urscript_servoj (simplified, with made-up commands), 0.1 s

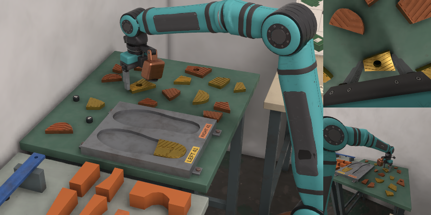R joints 10 12 95 0 73 -167, 760 -128 21, 0 0 -100, -40 -92 0, 82. Camera -87 1304 930, 40 -76 -52, -89 -46 -1
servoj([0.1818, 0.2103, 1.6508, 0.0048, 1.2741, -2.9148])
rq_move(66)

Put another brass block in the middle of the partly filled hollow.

servoj([0.1793, 0.2050, 1.6453, 0.0051, 1.2858, -2.8863])
rq_move(89)
